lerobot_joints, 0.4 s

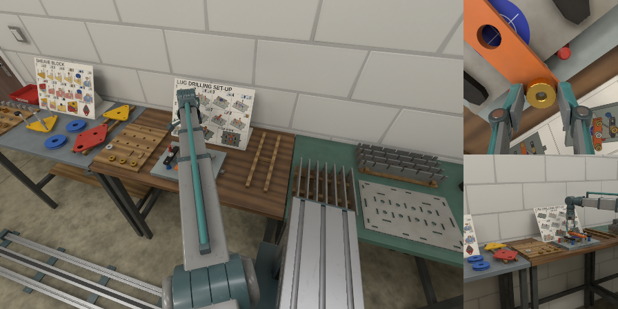R joints 61 94 102 102 0 -94 -113, 371 -580 100, 0 0 -100, 79 -61 0, 37. Torso joints 674. Base. Camera -21 93 786, 20 -67 -72, -96 -29 0
{"j1.pos": 61.1, "j2.pos": 93.7, "j3.pos": 102.1, "j4.pos": 102.1, "j5.pos": 0.2, "j6.pos": -93.8, "j7.pos": -113.4, "grip.pos": 38, "t1.pos": 674.3, "forward.pos": 0.0, "left.pos": 0.0, "turn_left.pos": 0.0}

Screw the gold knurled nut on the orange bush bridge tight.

{"j1.pos": 61.2, "j2.pos": 93.7, "j3.pos": 102.4, "j4.pos": 102.4, "j5.pos": 0.5, "j6.pos": -93.9, "j7.pos": -158.6, "grip.pos": 21, "t1.pos": 674.3, "forward.pos": 0.0, "left.pos": 0.0, "turn_left.pos": 0.0}
